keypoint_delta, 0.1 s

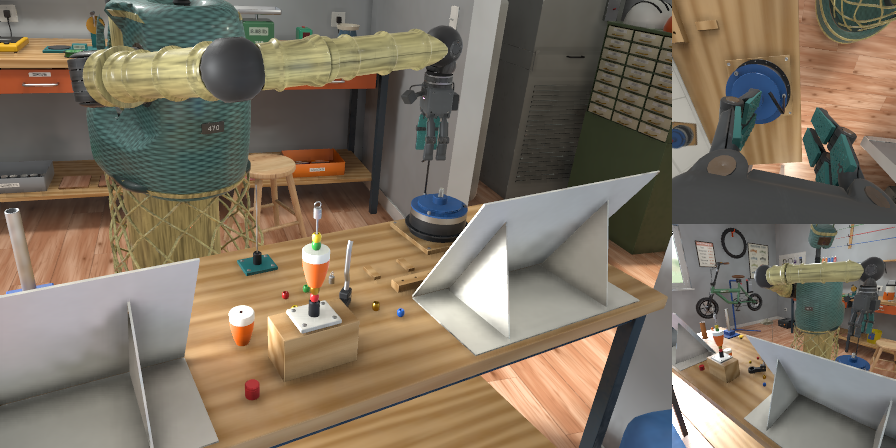R 241 415 1275, 1 100 0, -10 0 99, 67. Camera 613, 2 44 90, 100 -5 0

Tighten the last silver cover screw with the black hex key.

R500511500515500502485500497
